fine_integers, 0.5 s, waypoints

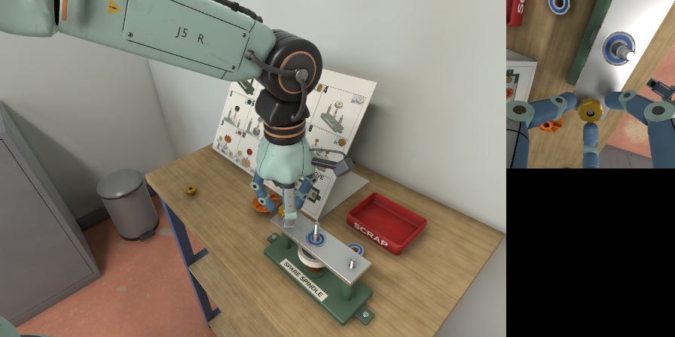R 441 -129 115, -1 1 -100, -99 12 1, 36, tips 0 -26 147, 23 13 147, -22 13 147. Base. Camera 183 -404 486, 47 65 -59, 77 -63 -9
44147,-12924,11479,20884,-23463,-160,3583,0,-2608,14656,2266,1308,14660,-2209,1276,14650,0,0,0

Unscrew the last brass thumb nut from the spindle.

44144,-12937,11464,22023,-22375,-175,813,0,-1408,14656,1266,708,14660,-1209,676,14650,-1,-14,0
